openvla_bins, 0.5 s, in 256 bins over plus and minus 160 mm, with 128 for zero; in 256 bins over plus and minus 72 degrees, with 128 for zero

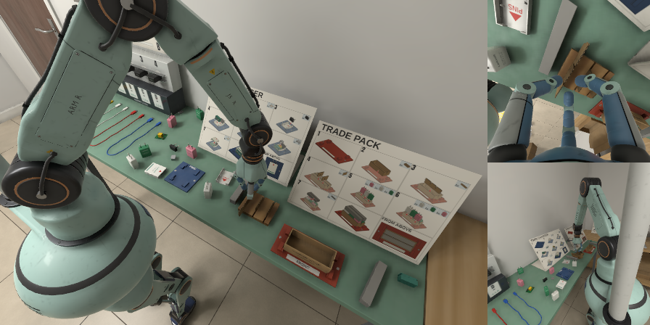R 20 88 756, -3 68 73, 85 40 -34, 24, tips 0 -20 147, 17 10 147, -17 10 146. Base. Camera 1537, 2 -68 -73

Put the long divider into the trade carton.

128 130 130 128 128 128 43 128 128 127 128 128 128 128 128 128 128 128 128
